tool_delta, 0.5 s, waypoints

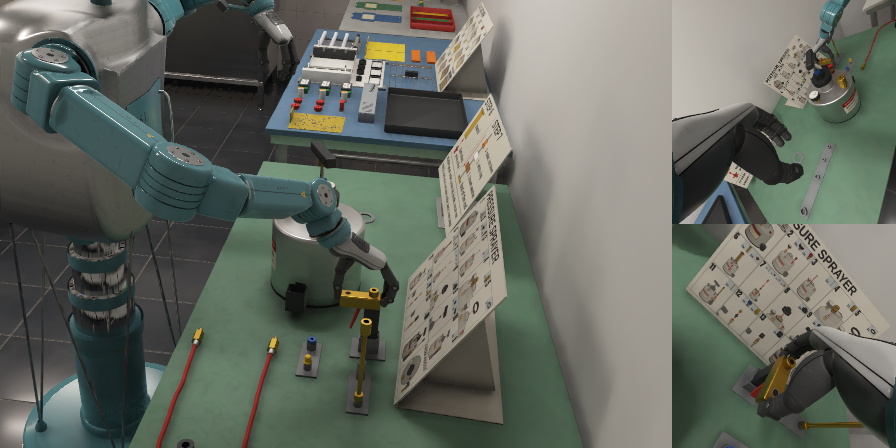R 97 741 1082, 0 100 0, 100 0 -10, 72, tips 15 2 125, 24 88 125, 7 88 125. L -113 484 1631, 0 100 0, -81 0 58, 39, tips 15 -20 124, 23 -74 126, 6 -74 125. Base. Camera 868, 3 48 88, 100 -6 0

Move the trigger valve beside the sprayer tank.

R500500470499500500485t501521500i499488500m500490499 L500500500500500500501t500500500i500500500m500500500 B500501500
